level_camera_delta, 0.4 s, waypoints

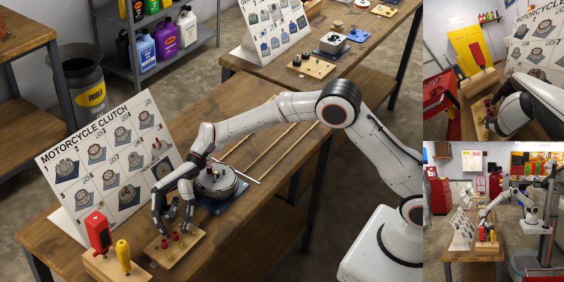R -101 1063 875, 10 61 -78, -99 1 -13, 17, tips 21 40 176, 22 94 178, 9 61 105, -14 57 94, -31 56 85. Base. Camera 1108, 0 65 76, 100 0 0

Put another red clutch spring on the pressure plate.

R501507493500500500498t500501500i500499500m500501500r499500499l501500499 B500500500
